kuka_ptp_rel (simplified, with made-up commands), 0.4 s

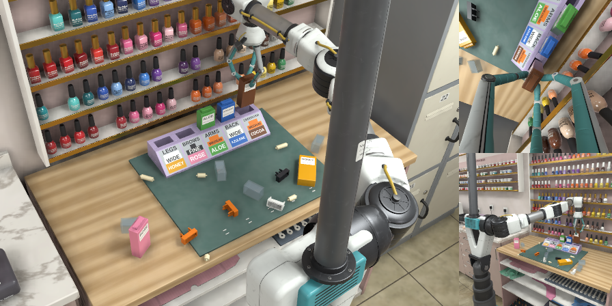R joints 108 32 -103 42 101 -93 12, 758 -429 184, 2 -1 -100, 100 -5 2, 23, tips 0 -23 199, 10 11 197, -11 11 197. Torso joints 290. Base. Camera -329 477 1192, 58 -45 -68, -59 -81 4

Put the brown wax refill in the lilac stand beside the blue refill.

PTP_REL {A1 -1.23, A2 0.54, A3 0.09, A4 0.98, A5 -0.30, A6 1.25, A7 2.46}
GRIP(8.4)
